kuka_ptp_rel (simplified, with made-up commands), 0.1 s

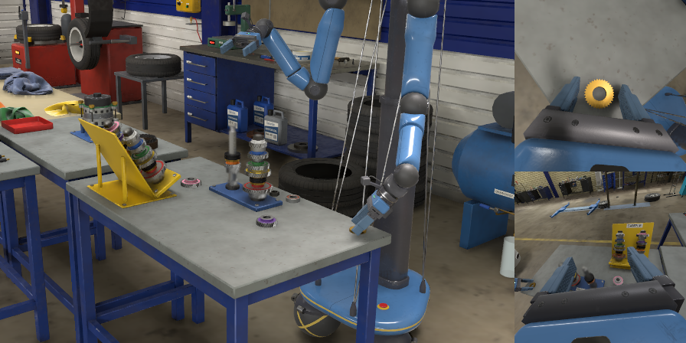R joints 49 3 141 61 -92 148, 460 -356 494, 91 28 -31, 30 -95 0, 94. L joints 36 18 49 43 -67 80, 519 360 20, 43 -46 -78, -72 -69 0, 71. Torso joints 805. Base. Camera 2038 1685 815, -61 -73 -30, -77 64 1

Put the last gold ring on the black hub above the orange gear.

L: GRIP(31.4)
